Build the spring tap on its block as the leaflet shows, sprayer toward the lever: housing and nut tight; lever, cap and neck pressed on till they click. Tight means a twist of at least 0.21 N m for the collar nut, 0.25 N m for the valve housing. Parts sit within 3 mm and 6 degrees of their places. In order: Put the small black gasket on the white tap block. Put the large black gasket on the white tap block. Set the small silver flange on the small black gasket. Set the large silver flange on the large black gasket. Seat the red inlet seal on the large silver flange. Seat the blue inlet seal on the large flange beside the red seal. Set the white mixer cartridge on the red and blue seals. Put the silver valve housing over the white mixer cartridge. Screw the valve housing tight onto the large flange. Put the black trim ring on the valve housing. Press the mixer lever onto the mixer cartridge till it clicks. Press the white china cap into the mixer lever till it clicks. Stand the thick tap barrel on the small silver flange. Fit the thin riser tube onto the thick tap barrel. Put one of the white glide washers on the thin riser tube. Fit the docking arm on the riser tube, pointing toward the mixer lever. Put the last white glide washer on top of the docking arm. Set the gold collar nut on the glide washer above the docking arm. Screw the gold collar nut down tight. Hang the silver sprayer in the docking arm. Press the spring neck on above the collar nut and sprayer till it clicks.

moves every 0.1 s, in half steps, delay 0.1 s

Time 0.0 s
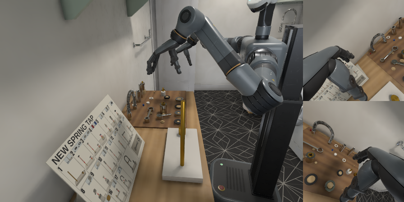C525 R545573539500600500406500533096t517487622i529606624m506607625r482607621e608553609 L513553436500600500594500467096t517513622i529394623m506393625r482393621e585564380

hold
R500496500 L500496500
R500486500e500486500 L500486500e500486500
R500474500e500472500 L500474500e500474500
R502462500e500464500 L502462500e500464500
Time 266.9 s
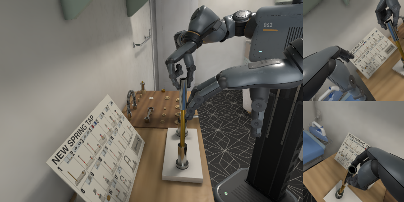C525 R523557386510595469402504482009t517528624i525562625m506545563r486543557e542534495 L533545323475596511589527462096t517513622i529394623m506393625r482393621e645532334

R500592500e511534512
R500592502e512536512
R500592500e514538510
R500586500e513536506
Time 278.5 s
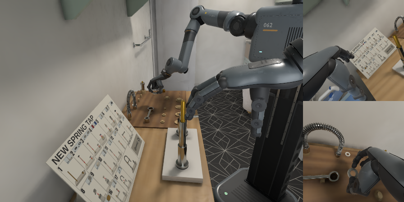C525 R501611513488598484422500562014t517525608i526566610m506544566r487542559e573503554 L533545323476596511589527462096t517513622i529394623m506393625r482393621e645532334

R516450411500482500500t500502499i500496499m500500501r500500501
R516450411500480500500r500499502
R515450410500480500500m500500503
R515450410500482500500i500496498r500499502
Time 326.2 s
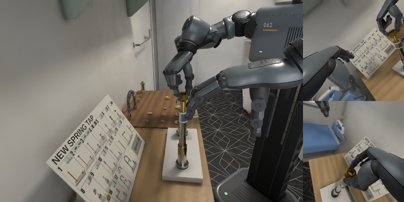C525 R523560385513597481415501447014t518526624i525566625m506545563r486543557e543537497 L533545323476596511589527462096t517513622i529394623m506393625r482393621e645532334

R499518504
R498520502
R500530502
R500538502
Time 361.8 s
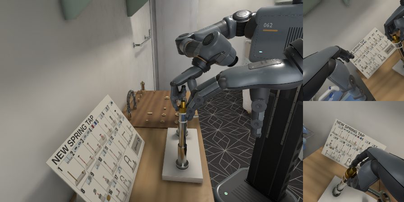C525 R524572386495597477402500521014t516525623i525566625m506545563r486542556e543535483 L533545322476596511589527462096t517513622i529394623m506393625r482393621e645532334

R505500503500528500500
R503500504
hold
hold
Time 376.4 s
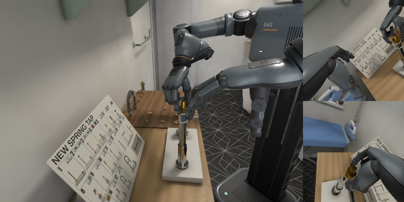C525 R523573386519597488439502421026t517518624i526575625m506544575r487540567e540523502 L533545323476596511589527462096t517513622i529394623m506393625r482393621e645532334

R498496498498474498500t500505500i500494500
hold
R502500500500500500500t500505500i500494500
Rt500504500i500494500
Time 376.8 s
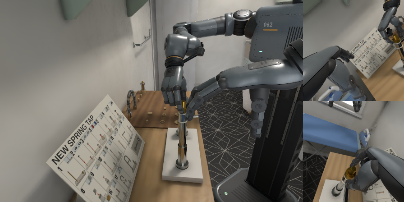C525 R523572385521597490453501412019t517522624i526570625m506544575r487540567e540522502 L533545323476596511589527462096t517513622i529394623m506393625r482393621e645532334

Rt500504500i500494500
Rt500505500i500500499
Rt500508498i499490497r500500499
Rt502522493i498477491m500500497r500500497
Rt504533487i497465484
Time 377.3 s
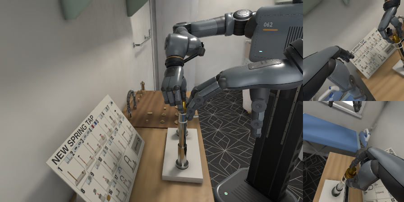C525 R523572385521597490453501412014t517526623i525567625m506544574r487540566e540522502 L533545323475596511589527462096t517513622i529394623m506393625r482393621e645532334

R500500502500502500500t505535485i497463482m500500497r500500497
R500500502500510500500m500500497r500500497
R501500504500520500500m500500497r500500497
R501500504500532500500m500500497r500500497
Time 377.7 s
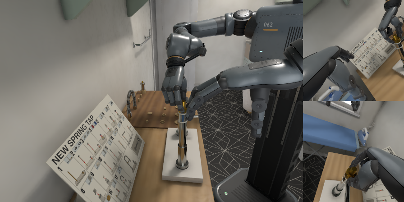C525 R523572385520597488446501416012t514528623i525566625m506544570r487540562e540523503 L533545323475596511589527462096t517513622i529394623m506393625r482393621e645532334

R501500504500540500500t508533486m500500497r500500497e501504504
R499500504500534500500
R497500505500524500500m500500497r500501497
R497500505500514500500
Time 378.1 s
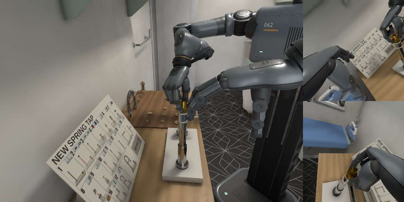C525 R524572385517597484428501431010t509529622i525566625m506544567r487541559e540524502 L534545322475596511589527462096t517513622i529394623m506393625r482393621e645532334

Rt514532487m500500497
Rt515532487r500501499
hold
Rt512523492i498474489m500501499
Rt503507499i499492498m500500501
Rt500499500i500501500r500499500
Rt500499500i500501500
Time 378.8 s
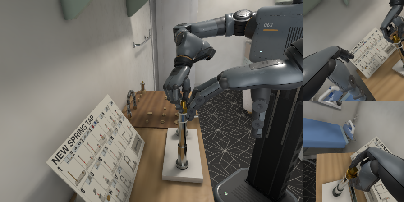C525 R524572385516597484426501432011t509528622i525567625m506544564r487542557e540524502 L534545323475596511589527462096t517513622i529394623m506393625r482393621e645532334

Rt500498500i500501500
Rt500498500i500501500
Rt501493500i500505499m500500502r500500502
Rt504489501i501510499m500499505r500499505
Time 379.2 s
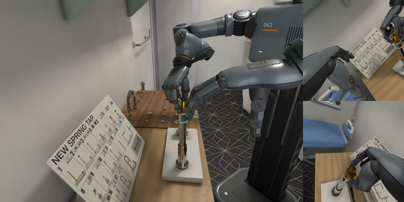C525 R523572386516597483426501433015t509526622i526570625m506544565r487541557e540524503 L533545323476596511589527462096t517513622i529394623m506393625r482393621e645532334

Rt506491501m500500506r500499505
Rt506494501i500503500m500500506r500499506 L502498500
Rm500500505r500500505
Rr500500504
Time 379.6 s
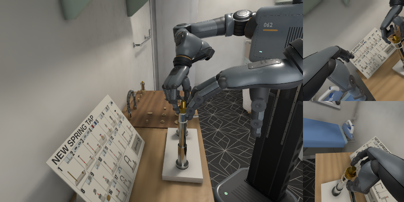C525 R523572386516597483426501433028t515516623i526578624m506544572r487540563e540524503 L533545323475596511589527462096t517513622i529394623m506393625r482393621e645532334

R500500500t501500500m500500502
hold
Rr500500501
hold
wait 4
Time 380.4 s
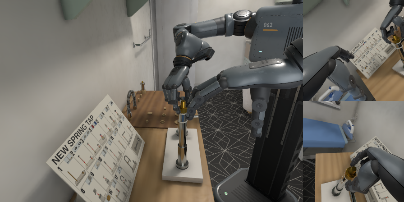C525 R523572386516597483426501433028t516516623i526577625m506544574r487540567e540524503 L534545323476596511589527462096t517513622i529394623m506393625r482393621e645532334

R494480509
R485464525500504500500t500498500i500503500
R480472557500512502500 L500500502
R480490585502520502500
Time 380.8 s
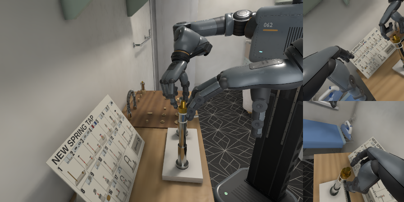C525 R520567392515597483423500436030t516515623i526578625m506544574r487540567e541521508 L534545322475596511589527462096t517513622i529394623m506393625r482393621e645532334

R481504601502524502500e521478579
R480510606502526502500e528472582
R480514606504528501500
R481516603504528501500
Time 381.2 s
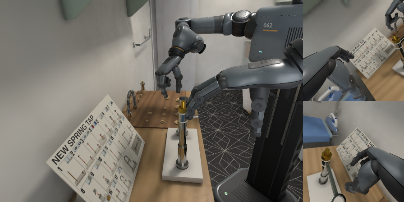C525 R515569415510598482412500453031t516514623i527579625m506544574r487540567e547516527 L533545323476596511589527462096t517513622i529394623m506393625r482393621e645532334

R481516603504528501500
R481514603504528501500 L500500500
R482514605504528501500
R481514603504526501500
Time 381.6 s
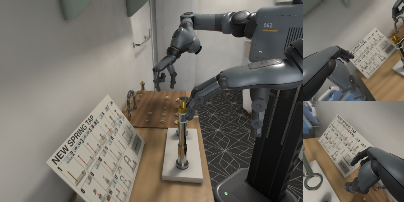C525 R511572438505598482404500474031t516514623i527579625m506544574r487540567e558509541 L533545323476596511589527462096t517513622i529394623m506393625r482393621e645532334

R479514604504526501500
R481516601504528501500
R479516604504528501500
R481514603504528501500
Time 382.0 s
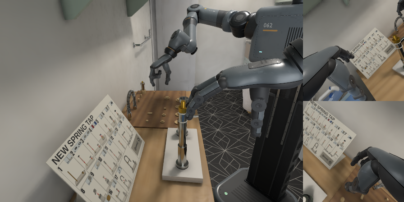C525 R506576462500599484400499495031t516514623i527579625m506544574r487540567e569499550 L533545323475596511589527462096t517513622i529394623m506393625r482393621e645532334

R481514603504528499500
R479516604504528499500
R477518604504528501500
R479520602504528501500
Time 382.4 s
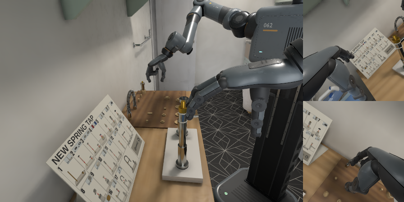C525 R501579485496599487401499516031t516514623i527579625m506544574r487540567e578491552 L533545323475596511589527462096t517513622i529394623m506393625r482393621e645532334

R479524604504528499500
R479526602504526499500
R478528600504526499500
R479530602506528499500
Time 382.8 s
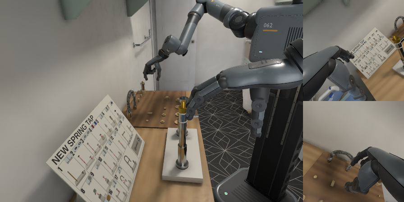C525 R496585508495599491407498536031t516514623i527579625m506544574r487540567e581487553 L533545323475596511589527462096t517513622i529394623m506393625r482393621e645532334

R478530600504528499500
R478532600504528499500
R478530600504526499500
R481532601504526499500
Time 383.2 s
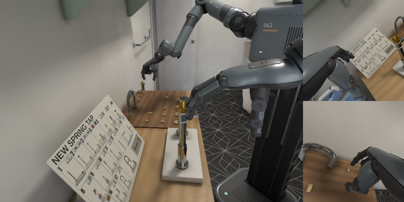C525 R492592531495600495416498555031t516514623i527579625m506544574r487540567e580489553 L533545323475596511589527462096t517513622i529394623m506393625r482393621e645532334

R478530600504528499500
R478530600506528497500
R479530600504526497500
R479530602504528499500
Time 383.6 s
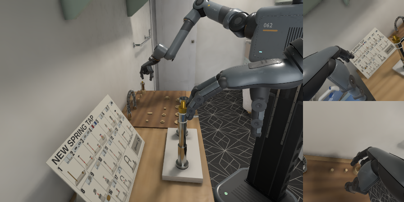C525 R487599554496600499430498571031t516514623i527579625m506544574r487540567e576494553 L533545323475596511589527462096t517513622i529394623m506393625r482393621e645532334

R478530600504528499500
R479532600504526497500
R480530598504526497500
R479528594504526499500e471548489
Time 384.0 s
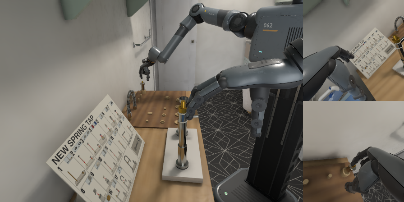C525 R482606576498600502446498584031t516514623i527579625m506544574r487540567e571504553 L533545323475596511589527462096t517513622i529394623m506393625r482393621e645532334

R484522576504520499500
R486516554504514499500
R495508527502508500500
R499500506
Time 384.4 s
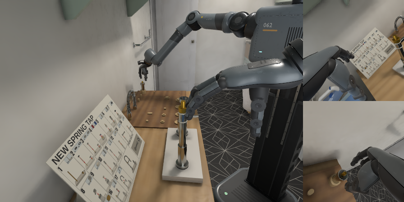C525 R480610589500600503456497590031t516514623i527579625m506544574r487540567e567512551 L533545323476596511589527462096t517513622i529394623m506393625r482393621e645532334

hold
hold
R495522497
R489544496
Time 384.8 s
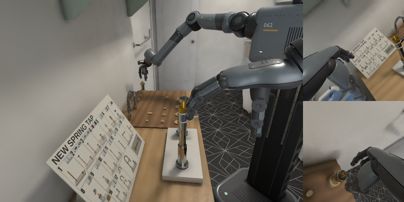C525 R480612588499600504456496590031t516514623i527579625m506544574r487540567e566513550 L534545323475596511589527462096t517513622i529394623m506393625r482393621e645532334

R489550494
R491540496
R497522496
R500506500
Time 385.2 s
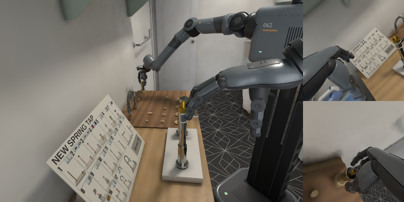C525 R477620587499600503455497589031t516514623i527579625m506544574r487540567e563521548 L533545323476596511589527462096t517513622i529394623m506393625r482393621e645532334

R502498502500502500500
Rt501503500i500498500
Rt501505500i500496500
Ri500496500
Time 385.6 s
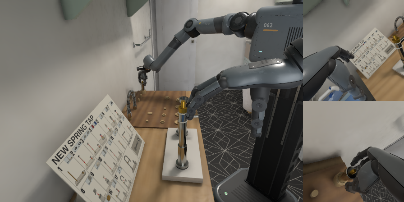C525 R478620587500600503456497590029t517516623i526578625m506544574r487540567e563521548 L533545323475596511589527462096t517513622i529394623m506393625r482393621e645532334

Rt500504500i499495500
Rt500503500i500496500
Rt500503500i500496500
R500500500t500503500i500496500
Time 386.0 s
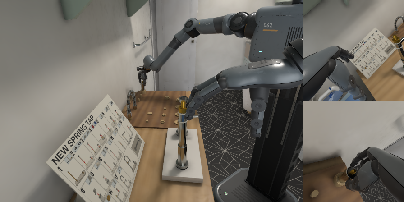C525 R478620587499600503456497590021t517521623i526572625m506544574r487540567e563521548 L533545323475596511589527462096t517513622i529394623m506393625r482393621e645532334

Rt500503500i500496500
Rt500503500i500496500
Rt500499500i500501500
Rt501511498i499490498m500500499r500500499
Rt502523494i498479493m500500497r500500497
Rt503532490i498471488
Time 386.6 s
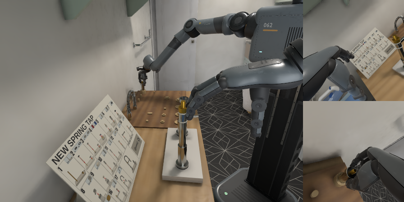C525 R478620587499600503456497590018t517523623i526569625m506544574r487540566e563521548 L533545323475596511589527462096t517513622i529394623m506393625r482393621e645532334

Rt504530490m500500497r500500497
Rt506531490i498470488m500500497r500500497
Rm500500497r500500497
Rm500500497r500500497
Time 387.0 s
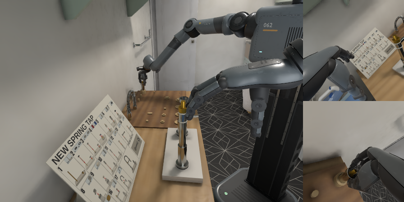C525 R478620587500600503456497590015t513524623i525567624m506544570r487540562e563521548 L533545323476596511589527462096t517513622i529394623m506393625r482393621e645532334

Rt508531489m500500497r500500497
R500500500
Rm500500497r500501497
hold
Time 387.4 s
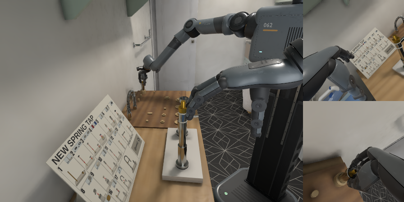C525 R478620587500600503456497590015t514524623i525568624m506544567r487540559e563521548 L533545323476596511589527462096t517513622i529394623m506393625r482393621e645532334

R500496500
R500480500t509531489m500501498r500501499
R500460500
R502448500
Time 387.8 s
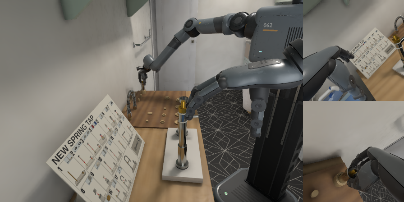C525 R477617588500600503456497590015t514524623i525568624m506544564r487542557e564518549 L533545323476596511589527462096t517513622i529394623m506393625r482393621e645532334

R503444495
R504446479500496500500
R508450458500492500500
R514454434500488500500
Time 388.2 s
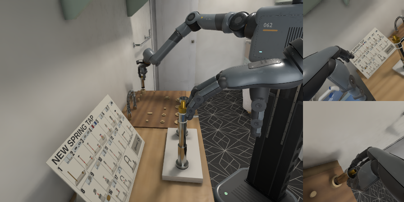C525 R478606584499600504455496589016t515524623i525568625m506545563r487542557e568508551 L533545323476596511589527462096t517513622i529394623m506393625r482393621e645532334

R520454413500484500500
R522454402500484498500
R522456402500484498500
R522456402500482500500
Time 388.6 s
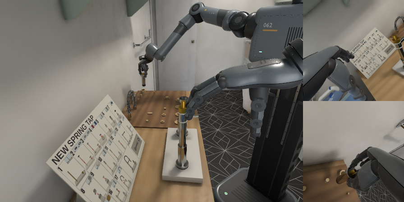C525 R482596565499600504445496583016t515524623i525568625m506545563r487542557e574497553 L533545323476596511589527462096t517513622i529394623m506393625r482393621e645532334

R522456402500482500500
R520456402498482498500
R522458402498484498500
R522456400500484498500
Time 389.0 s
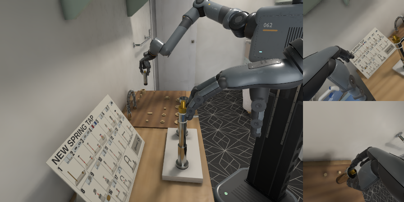C525 R487586544498600503434496575016t515524623i525568625m506545563r487542557e578491553 L533545323476596511589527462096t517513622i529394623m506393625r482393621e645532334

R522456402500482498500
R520456404498482498500t509531489r500501499
R522456402498484500500
R520456402500484500500
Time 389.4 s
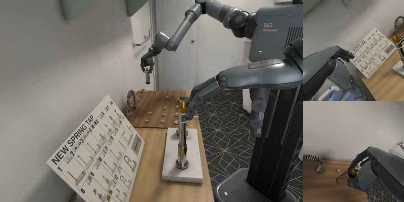C525 R491576522498600503425496566016t516524623i525568625m506545563r486542556e579488552 L533545323476596511589527462096t517513622i529394623m506393625r482393621e645532334

R520458404500482498500
R520456402500482498500
R522458404500484500500
R522456404500484500500
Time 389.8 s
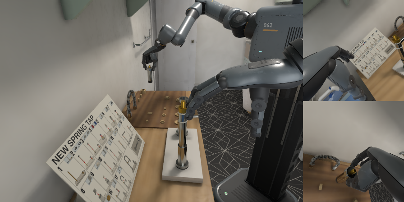C525 R496567501497600503417496556016t518524623i525568625m506545563r486543556e576491551 L533545323476596511589527462096t517513622i529394623m506393625r482393621e645532334

R520456404498482498500
R520456404498482498500
R520456404500484500500e452528473
R520458404500484500500
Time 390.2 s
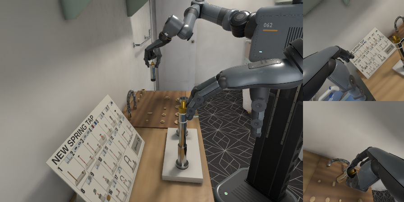C525 R501557479497600501411497545016t518524623i525568625m506545563r486543556e567497547 L533545323476596511589527462096t517513622i529394623m506393625r482393621e645532334

R522460402500482500500
R528468403500484500500
R534476402500484500500
R543492404500482500500
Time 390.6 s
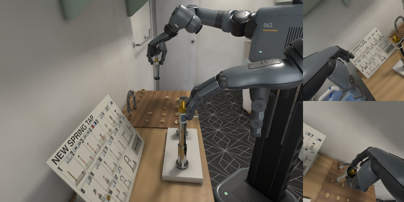C525 R506549457497600502406496533016t518524623i525568625m506545563r486543556e554505536 L533545323476596511589527462096t517513622i529394623m506393625r482393621e645532334

R549504407500484498500e455524435
R554512408500484498500t505531489
R556516410500484500500
R554518412500486500500
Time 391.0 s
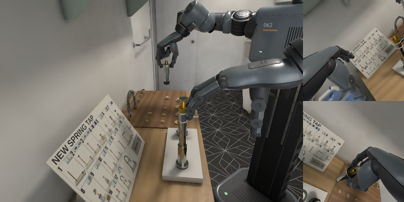C525 R517550436497600502402497520016t517524623i525568625m506545563r486543556e545511521 L533545323476596511589527462096t517513622i529394623m506393625r482393621e645532334

R551518417500486500500e475512423
R539520436498488500500e485490446
R527522460498492500500e492494469
R513512483
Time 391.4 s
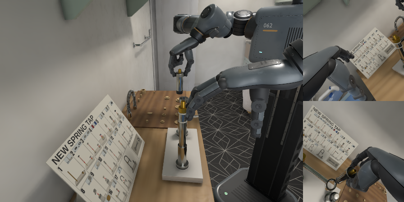C525 R527554420496600502401496511016t517524623i525568625m506545563r486543556e541512508 L533545323476596511589527462096t517513622i529394623m506393625r482393621e645532334

R504504497
hold
R500500502500500498500
hold
